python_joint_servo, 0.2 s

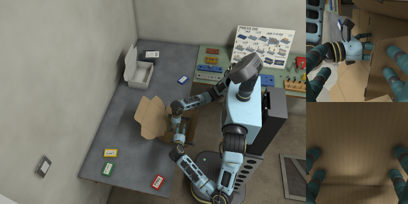R joints 15 10 -40 100 18 -104 -48, 392 -69 16, 1 0 -100, 0 100 0, 99, tips 18 -58 131, 19 57 131, -19 57 131, -19 -57 131. L joints -6 45 -16 127 91 -63 -58, 340 67 174, 4 -88 -48, -2 48 -88, 79, tips 18 48 131, 19 -48 131, -19 -47 131, -19 48 131. Torso joints 753. Base. Camera 249 813 1462, 19 -58 -79, -97 -24 -6
right.servo_j([0.264, 0.178, -0.693, 1.748, 0.311, -1.822, -0.835])
right.gripper.move(0.099)
right.move_thumb(0.018, -0.058, 0.131)
right.move_index(0.019, 0.057, 0.131)
right.move_middle(-0.019, 0.057, 0.131)
right.move_ring(-0.019, -0.057, 0.131)
left.servo_j([-0.102, 0.780, -0.277, 2.225, 1.586, -1.106, -1.014])
left.gripper.move(0.079)
left.move_thumb(0.018, 0.048, 0.131)
left.move_index(0.019, -0.048, 0.131)
left.move_middle(-0.019, -0.047, 0.131)
left.move_ring(-0.019, 0.048, 0.131)
torso.move(0.753)
base.move(0.000, 0.000, 0.000)

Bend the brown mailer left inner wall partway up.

right.servo_j([0.251, 0.183, -0.694, 1.734, 0.313, -1.797, -0.839])
right.gripper.move(0.098)
right.move_thumb(0.019, -0.057, 0.131)
right.move_index(0.019, 0.057, 0.132)
right.move_middle(-0.019, 0.057, 0.132)
right.move_ring(-0.019, -0.056, 0.131)
left.servo_j([0.092, 0.856, -0.321, 2.282, 1.515, -1.259, -0.797])
left.gripper.move(0.078)
left.move_thumb(0.018, 0.047, 0.131)
left.move_middle(-0.019, -0.048, 0.131)
torso.move(0.752)
